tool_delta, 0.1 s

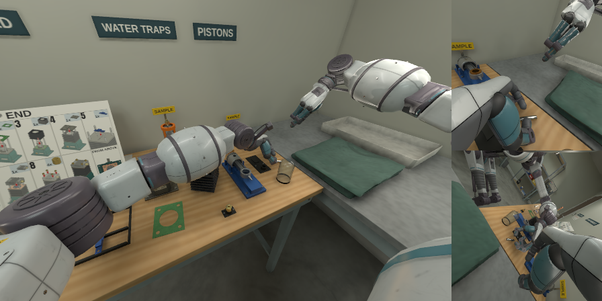R 324 275 653, -27 93 25, -76 -4 -65, 20, tips 22 30 153, 23 86 155, 8 54 93. L 213 397 541, 63 76 -14, -15 -6 -99, 12, tips 24 -36 133, 26 -81 135, 8 -54 92. Base. Camera 416, 0 55 84, 100 0 0

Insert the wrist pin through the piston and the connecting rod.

R500500500500500500501t500500500i500500500m500500500 L496500505500500500501t500500500i500500500m500500500 B500500500
